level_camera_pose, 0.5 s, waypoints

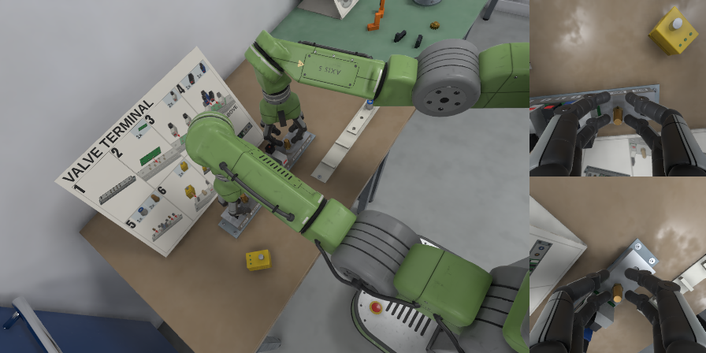R -62 636 469, 0 100 0, 99 0 13, 20, tips 18 -18 146, 18 18 147, -18 18 147, -18 -18 147. L -159 634 293, 1 100 0, -71 1 -70, 20, tips 19 18 146, 18 -18 147, -18 -18 146, -18 18 147. Base. Camera 699, -16 86 48, 98 18 0
R485659367500600500599500513020t500500500i500500500m500500500r500500500 L460659323501600500429501430020t500500500i500500500m500500500r500500500 B500500500

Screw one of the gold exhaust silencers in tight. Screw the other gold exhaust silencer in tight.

R485659367500600500599500513004t500509500i500490499m500490499r500504499 L460659323501600500429501429006t500493500i500508500m500506500r500496500
